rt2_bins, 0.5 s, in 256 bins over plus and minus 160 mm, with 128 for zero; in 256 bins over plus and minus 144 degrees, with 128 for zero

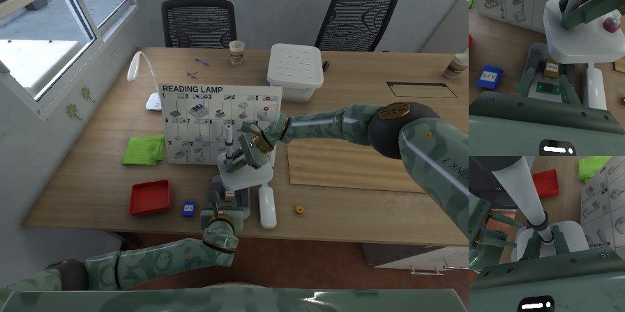R 485 15 125, -20 77 -61, 97 26 1, 25. L 383 30 71, 77 -2 -63, -2 -100 1, 49. Base. Head 0 54. Camera 118 -1 680, 59 0 -81, 0 -100 0

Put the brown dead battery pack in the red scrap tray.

0 128 128 128 128 128 128 255 131 112 127 128 128 128 141 128 128 128 128 128
